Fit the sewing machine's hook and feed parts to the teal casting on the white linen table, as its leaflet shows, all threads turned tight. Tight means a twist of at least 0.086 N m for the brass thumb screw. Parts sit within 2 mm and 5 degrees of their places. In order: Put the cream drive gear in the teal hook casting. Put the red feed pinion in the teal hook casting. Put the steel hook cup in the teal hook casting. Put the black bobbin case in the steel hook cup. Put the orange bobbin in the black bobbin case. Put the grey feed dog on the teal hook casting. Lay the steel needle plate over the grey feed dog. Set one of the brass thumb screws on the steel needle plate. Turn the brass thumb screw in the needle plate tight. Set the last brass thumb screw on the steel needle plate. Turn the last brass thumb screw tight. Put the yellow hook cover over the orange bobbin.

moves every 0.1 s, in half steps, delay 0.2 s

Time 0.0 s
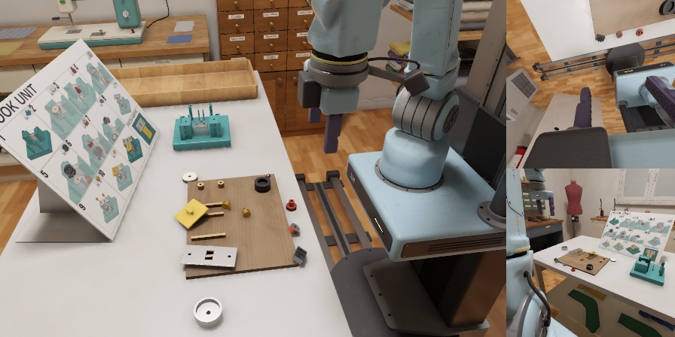C535 R517566360500600500489500599072e568502424

hold
R500504500
R500516500e500516500
R500532500e500534500
R500544500e500544500
R500550500e500544500
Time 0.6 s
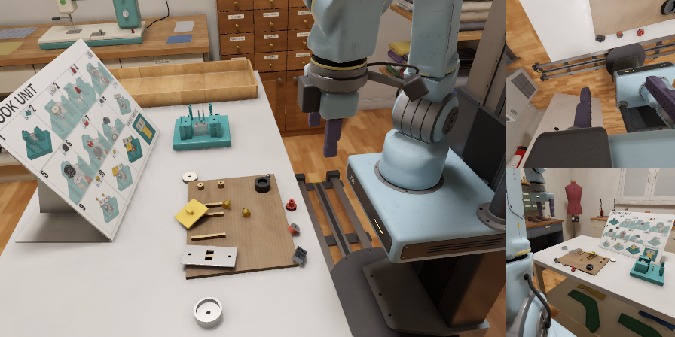C535 R517570360500600500489500599072e568506424

R500552500e498542498
R500546500e500540500
R500538500e500540500
R500538500e500540500
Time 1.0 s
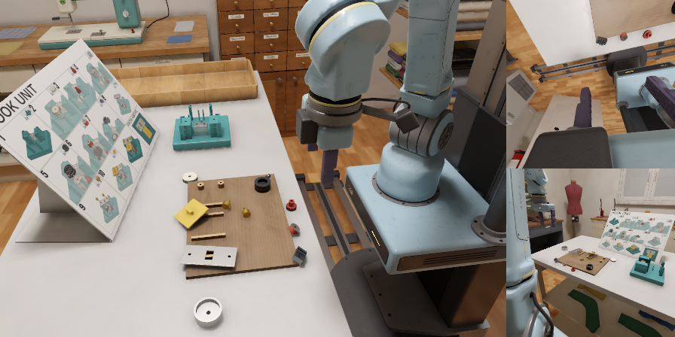C535 R517581360500600500489500599072e567515423

R500538500e500540500
R500540500e500540500
R500538500e500540500
R500530500e502540502
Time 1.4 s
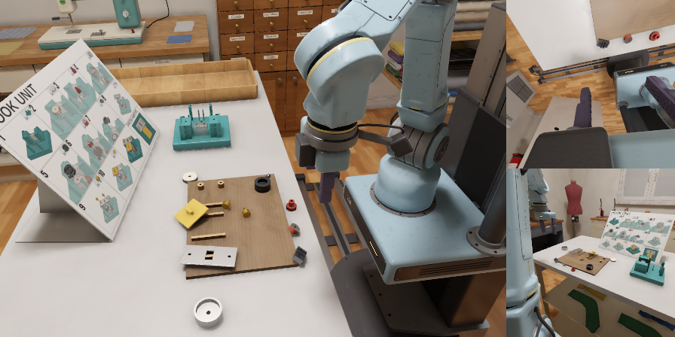C535 R517590360500600500489500599072e567524423

R500514500e502528502
hold
hold
hold
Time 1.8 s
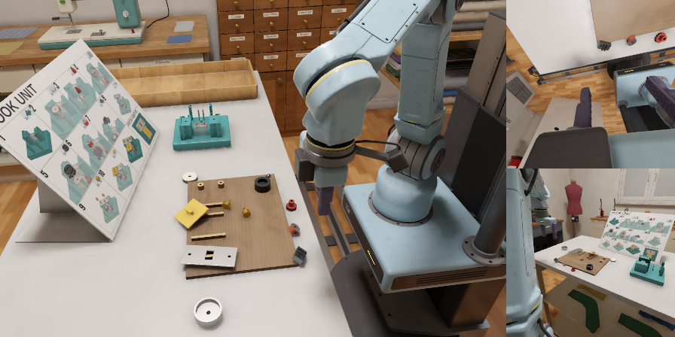C535 R517593360500600500489500599072e568530424

hold
R496492504500496500500
R490482512500492500470
R473480535500484500500
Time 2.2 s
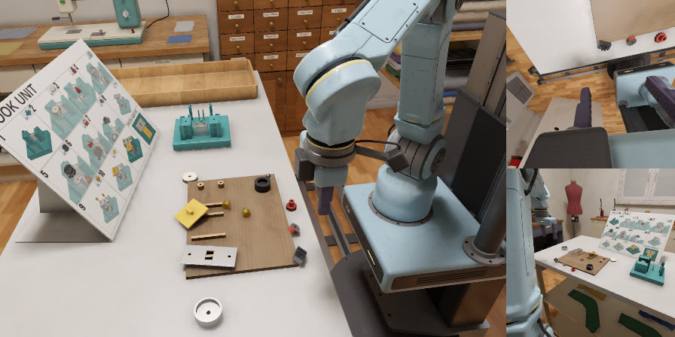C535 R517593360500600500488500599072e568530424

R455484555500474500500
R444492570500468500500
R438498578500466500500
R434500582500466500500
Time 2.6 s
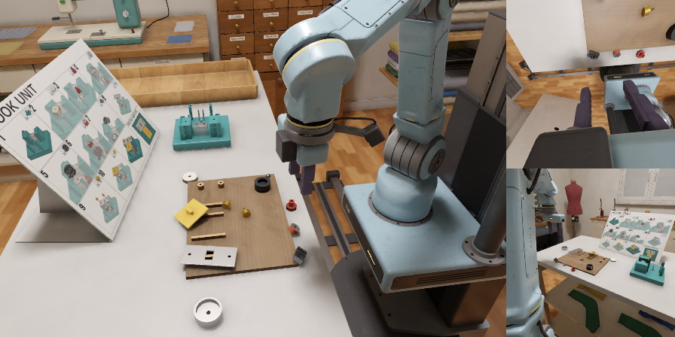C535 R508589371500600500470500595042e567529428

R436500580500464500500
R436500580500464500500
R436500580500464502500
R436500580500464502500
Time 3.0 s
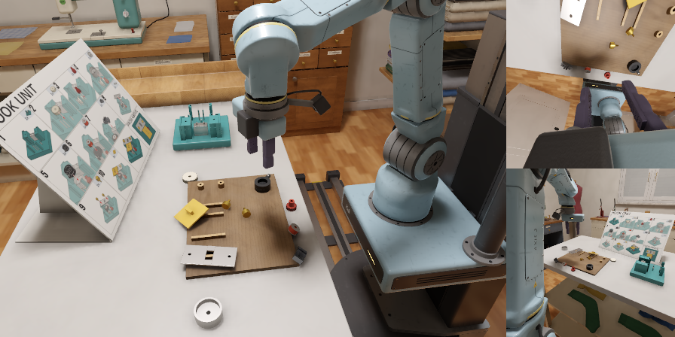C535 R494589389501600499445501584042e563529433

R434500582502464500500
R434502580502464500500
R436504580500464500500
R438516578500466500500
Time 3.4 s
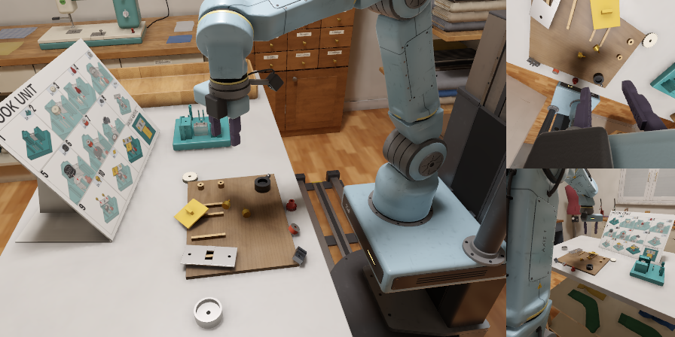C535 R479589407500600500425500566042e556531436

R440528576500466502500
R444548570500464502500
R452564559500464500500
R463582543500464500500
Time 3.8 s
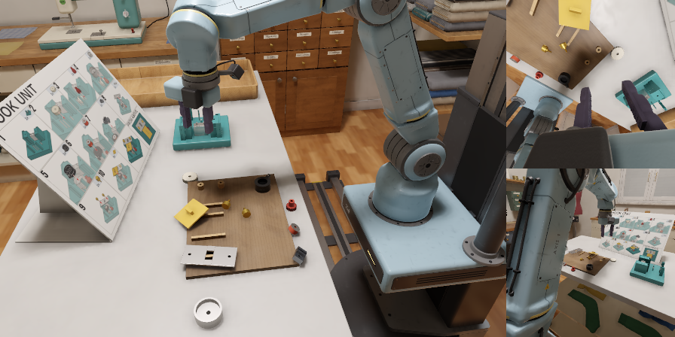C535 R466596424500600500410500543042e546535441

R475592531500464502500
R484590518500468502500
R492582508502472500500
R498560504502480500500
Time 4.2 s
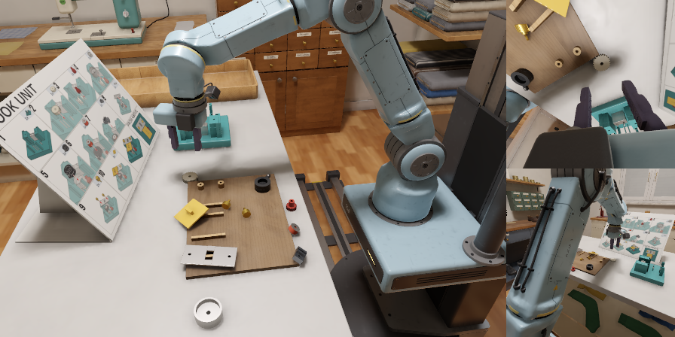C535 R460615432500600500402500517042e538539444

R500536500500490502500
R500516500
hold
hold
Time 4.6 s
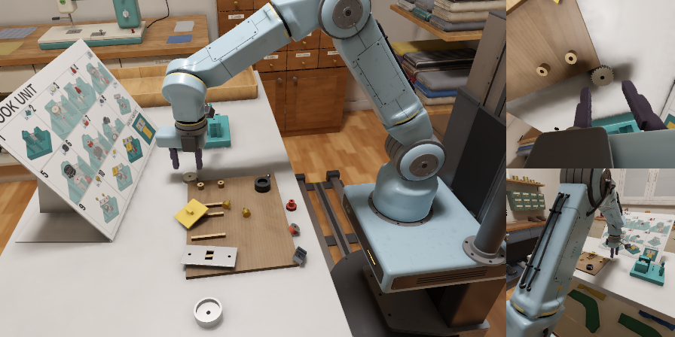C535 R460624432499600500400499507042e535541444

R500506500
R500516500
R498524502498500498500
R498528502
R500524500
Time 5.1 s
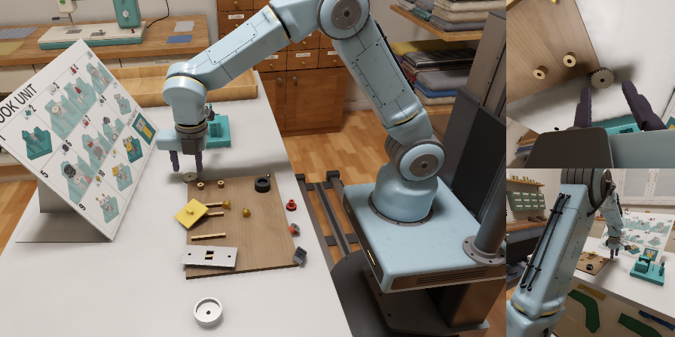C535 R459626432499600500400499508042e533542445

R502518498
hold
hold
hold
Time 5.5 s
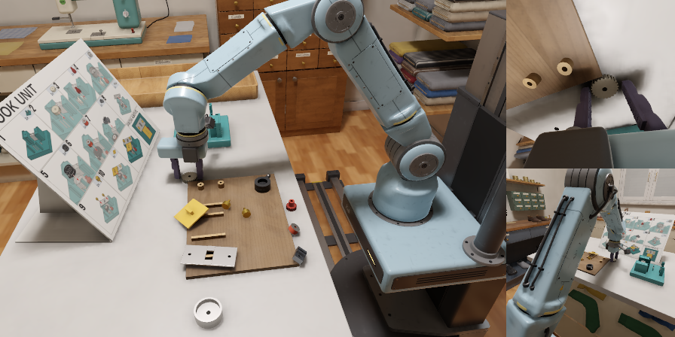C535 R459631432500600499400500508042e532543445

R498500500500500500490
hold
hold
hold
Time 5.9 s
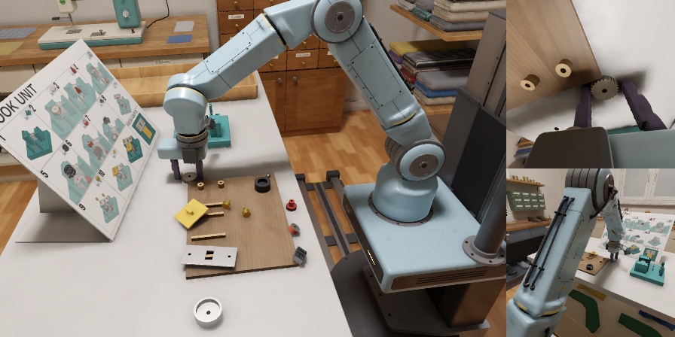C535 R459631432500600499400500508036e532543445

R500494500500500500496
R502482500
R502462504500502500500
R500440508500504500500
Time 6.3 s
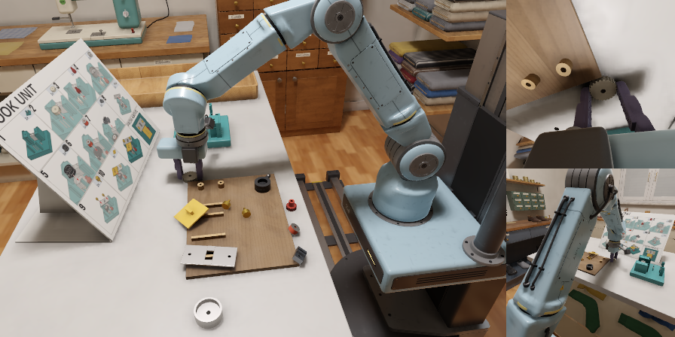C535 R459629432500600499400500508034e532543445

R501426524500506500500
R501422544500508500500
R502432568500508500500
R504454586500508500500
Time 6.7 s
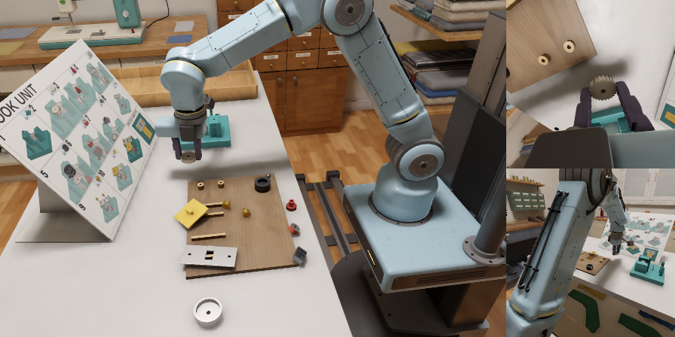C535 R460614438500600499401500512034e538539447

R505474598500508498500
R503488600500508498500
R503498604502508500500
R505502602502508500500
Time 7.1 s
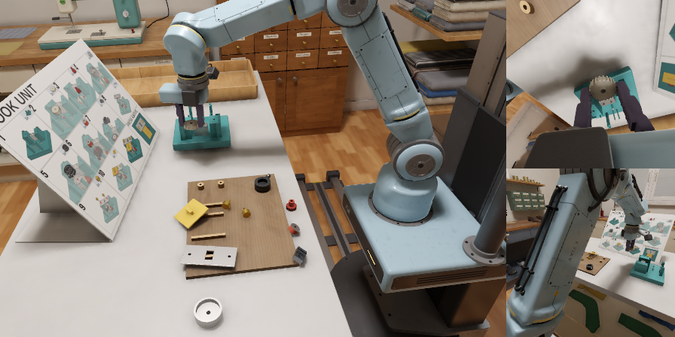C535 R460607458500600499402500518034e540538454

R503504598500508500500
R502510590500508500500
R502516566502506500500
R501520534
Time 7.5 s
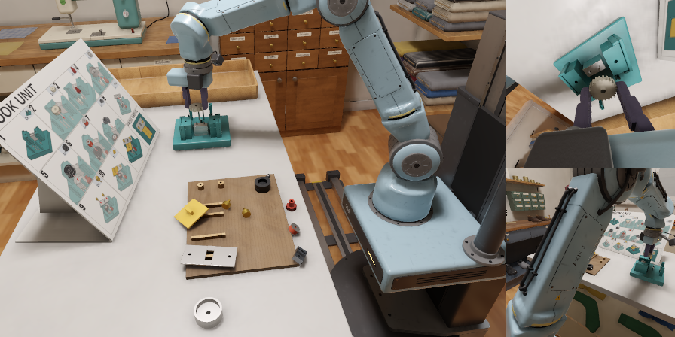C535 R461608480500600499403500524034e539539462

R500516512500502500500
R500508504
R500504500
hold
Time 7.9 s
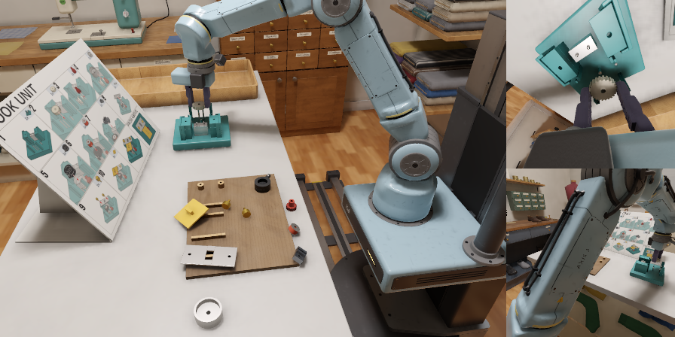C535 R461611485500600500403500526034e538540464

hold
R500500500
hold
R500502500
R500504502
R500510502
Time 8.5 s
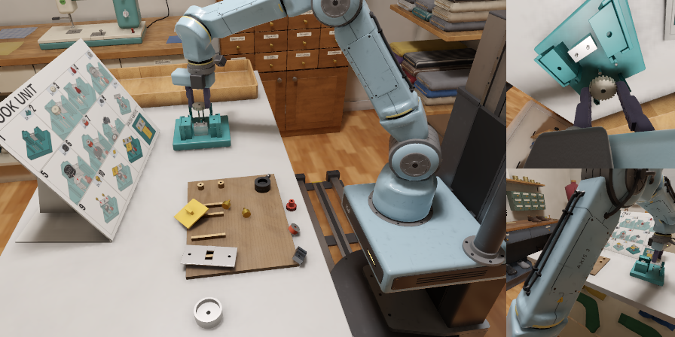C535 R461612485500600500403500526034e538540464

R502520500
R500528500
R500532500
R500532500
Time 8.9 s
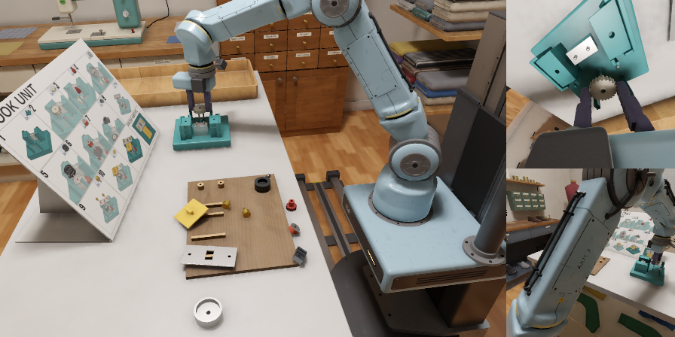C535 R462616485500600500403500526034e537541464

R500524500
R500520500
R500516500
R500516500
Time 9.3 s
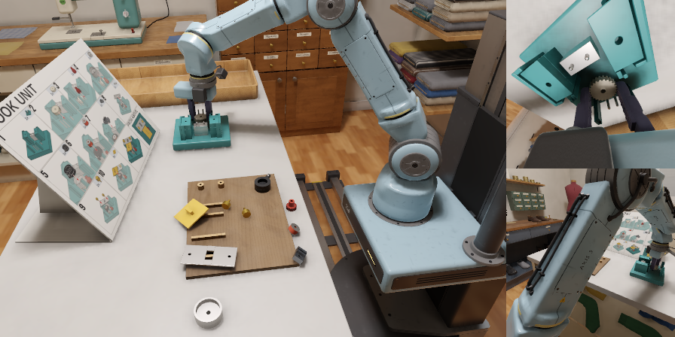C535 R462622485500600500403500526034e536542464

R500514500
R500512500
hold
hold
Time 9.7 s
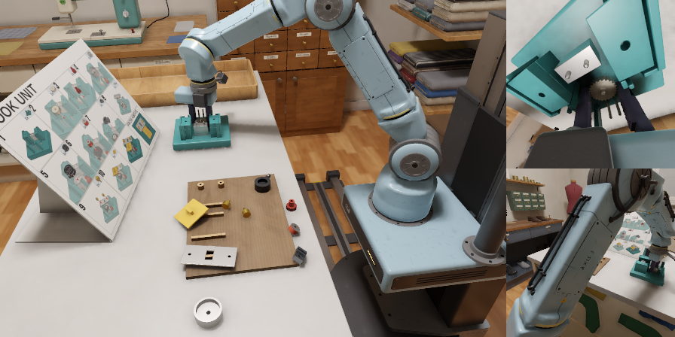C535 R462625485500600500403500526034e535543465

hold
R500500500500500498510
R500500500500500498505
R500500500500500500500
hold
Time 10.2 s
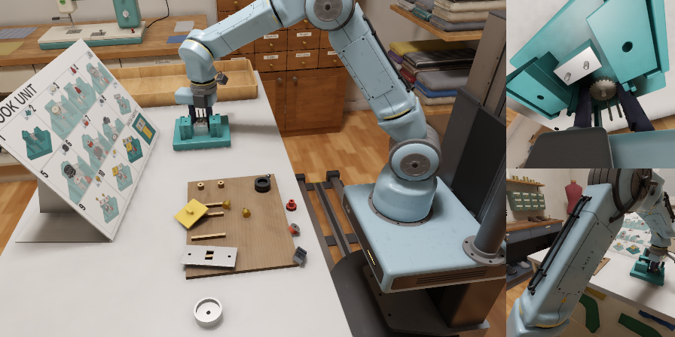C535 R462625485501600500403501526037e535543465

hold
R502498500
R502490500
R500478500
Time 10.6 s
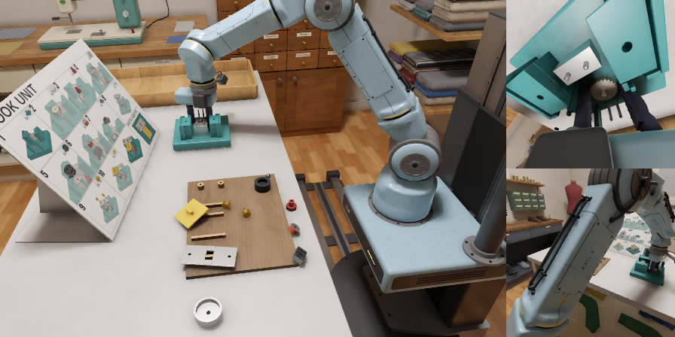C535 R462625485501600500403501526039e535543465

R500458500
R500432500
R510422486500502500479
R525432459500504500500
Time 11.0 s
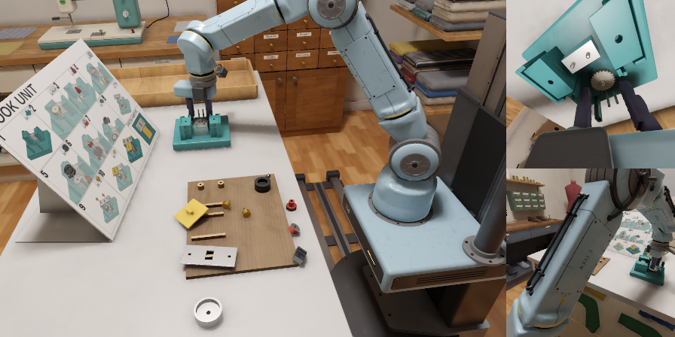C535 R462615485501600500403501526039e537541464

R540456433500506500500
R552480417500508500500
R558496410500508500500
R560500408500508500500
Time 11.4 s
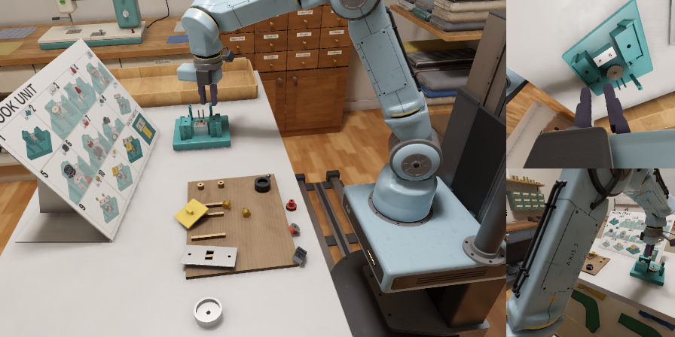C535 R470605472500600500405500530018e548534457

R560500406500508500500
R558500406500508500500
R558500406500508500500
R558500408500506500500
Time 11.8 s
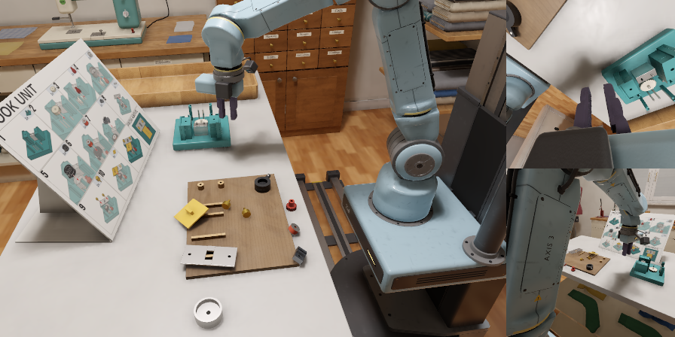C535 R483605451500600500407500536018e561529450

R560500406500506500500
R558500408500508500500
R558500406500508498500
R558502406498508498500
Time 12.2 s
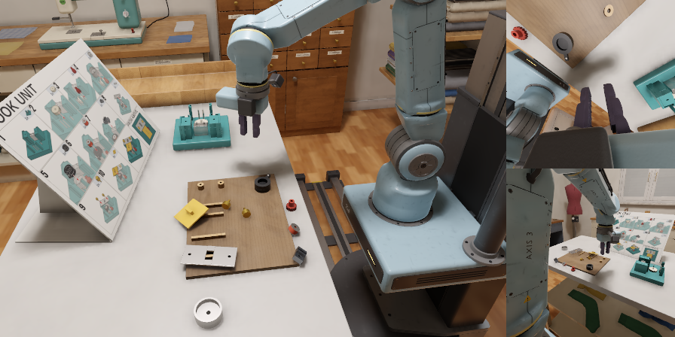C535 R496605430500600501409499541018e572526445

R556514410498508500500
R554528415500508500500
R546550427500508500500
R531570449500506500500
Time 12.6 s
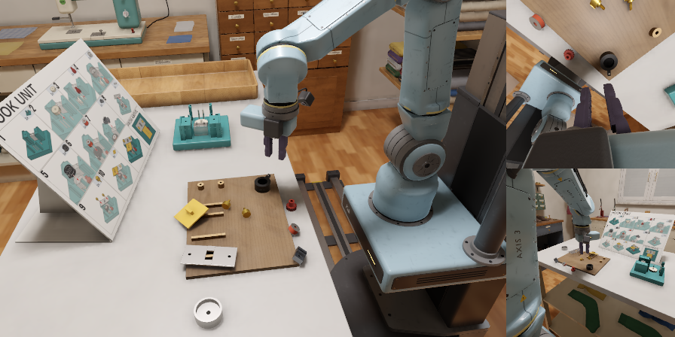C535 R508608410500600500412500547018e577525442

R517570474500506500500
R506550490
R502526498
R500512500
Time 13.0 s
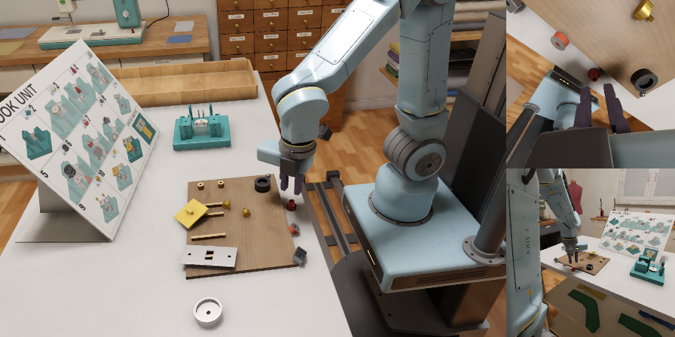C535 R513622403500600500414500551018e571526440

hold
hold
hold
R498510502
R496520502
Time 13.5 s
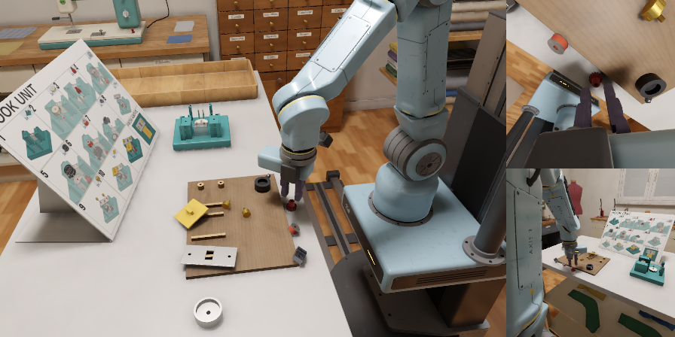C535 R513623403500600500414500551018e571527439

R498524500
R500522500
R500514500
R500504500498500500500
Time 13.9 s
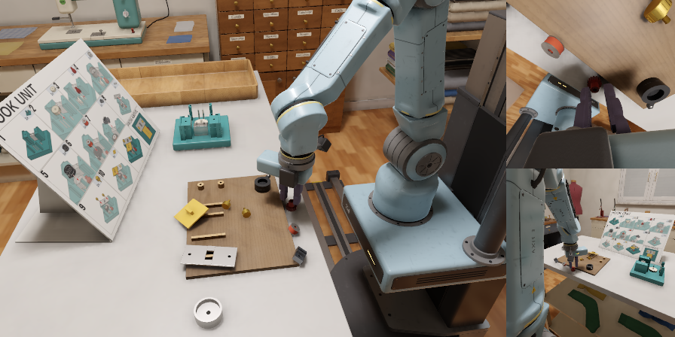C535 R513627403500600500414500550018e568527439

hold
R500498500500500500491
hold
hold
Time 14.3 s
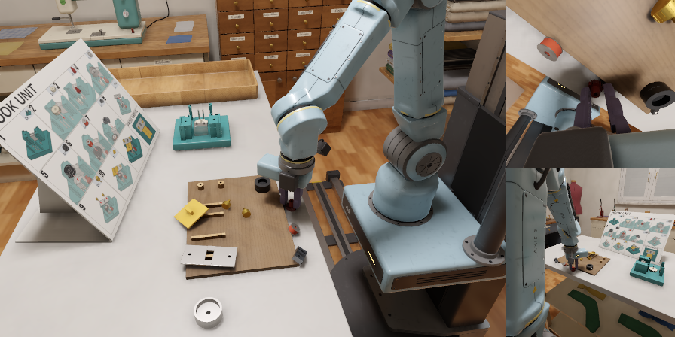C535 R513628403500600499414500550018e567527439

hold
R500498500
R500488500
R500470502
